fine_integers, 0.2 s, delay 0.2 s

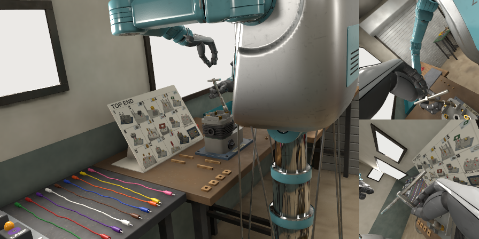R 344 -150 257, -51 86 4, 80 49 -35, 4, tips 15 38 124, 21 56 125, 4 57 125. L 334 -95 382, -9 -33 -94, 25 90 -34, 5, tips 15 -37 124, 24 -56 126, 6 -57 125. Base. Camera -313 937 498, 61 -75 -26, -79 -60 -10
34392,-15004,25684,-9960,-11963,-5422,368,1509,3759,12397,2117,5561,12491,427,5695,12478,33393,-9523,38160,-4164,-30179,5352,457,1488,-3695,12417,2369,-5636,12559,629,-5668,12534,0,0,0

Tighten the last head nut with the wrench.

33613,-15290,25739,-9683,-12395,-5758,0,1771,5358,11838,2026,4404,12019,446,5212,12267,33373,-9529,38165,-4165,-30182,5351,475,1471,-3758,12432,2365,-5629,12559,630,-5660,12536,0,1,0
